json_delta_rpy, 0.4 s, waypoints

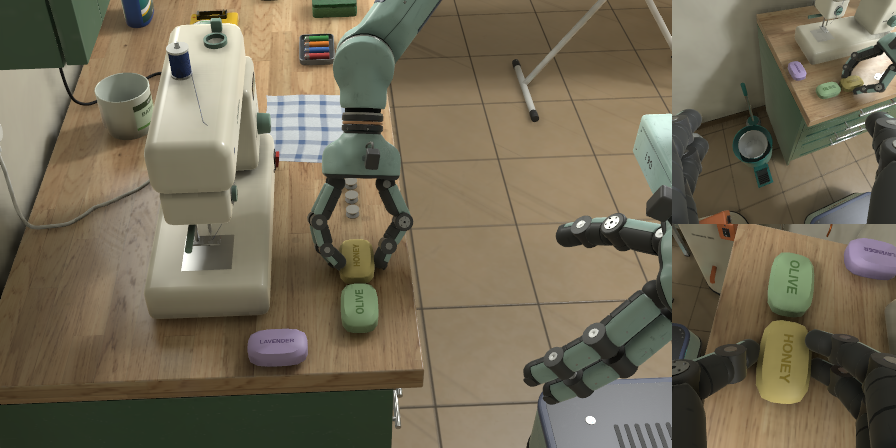R 667 8 27, 7 61 -79, 99 4 12, 43, tips 0 -34 176, 15 29 177, -15 35 178. L 481 339 281, 69 -29 -66, -31 -95 9, 152, tips 0 91 177, 15 -89 178, -15 -89 178. Camera 703 875 891, 0 -73 -68, -100 3 -3

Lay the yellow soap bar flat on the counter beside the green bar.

{"right": {"position": {"x": 0.1, "y": -0.5, "z": 11.1}, "rotation": {"roll": -0.1, "pitch": 0.1, "yaw": 0.0}, "grip": 0.30, "thumb": {"thumb_x": 0.0, "thumb_y": -1.9, "thumb_z": 0.3}, "index": {"index_x": 0.0, "index_y": 0.9, "index_z": -0.1}, "middle": {"middle_x": 0.0, "middle_y": 1.8, "middle_z": 0.2}}, "left": {"position": {"x": 34.3, "y": -22.5, "z": -19.0}, "grip": 0.84, "thumb": {"thumb_x": 0.0, "thumb_y": -15.4, "thumb_z": 0.2}, "index": {"index_x": 0.0, "index_y": 16.6, "index_z": 0.2}, "middle": {"middle_x": 0.0, "middle_y": 16.6, "middle_z": 0.2}}}
